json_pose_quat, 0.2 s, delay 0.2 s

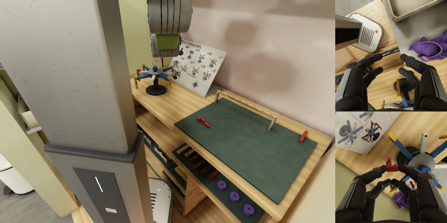R 648 -50 213, -3 -2 -100, -100 -5 3, 22, tips 18 -16 147, 18 22 147, -18 7 146, -18 -6 146. L 338 171 157, 3 -5 -100, 91 41 0, 39, tips 18 27 147, 18 -27 146, -18 -27 147, -18 27 146. Base. Camera -433 -276 558, 79 12 -60, 16 -99 0
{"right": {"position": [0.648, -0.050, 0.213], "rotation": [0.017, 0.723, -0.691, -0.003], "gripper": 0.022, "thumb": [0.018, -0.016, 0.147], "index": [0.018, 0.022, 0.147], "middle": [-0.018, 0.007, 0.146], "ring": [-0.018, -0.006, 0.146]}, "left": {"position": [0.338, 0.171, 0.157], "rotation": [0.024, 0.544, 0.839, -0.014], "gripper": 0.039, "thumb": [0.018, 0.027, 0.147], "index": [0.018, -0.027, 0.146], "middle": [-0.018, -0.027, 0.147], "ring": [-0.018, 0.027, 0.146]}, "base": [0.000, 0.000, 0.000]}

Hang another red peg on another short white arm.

{"right": {"position": [0.662, -0.021, 0.172], "rotation": [0.009, 0.717, -0.697, 0.001], "gripper": 0.007, "thumb": [0.018, -0.012, 0.146], "index": [0.018, 0.017, 0.146], "middle": [-0.018, 0.005, 0.145], "ring": [-0.018, -0.004, 0.145]}, "left": {"position": [0.338, 0.172, 0.157], "rotation": [0.023, 0.543, 0.839, -0.014], "thumb": [0.018, 0.028, 0.146]}}
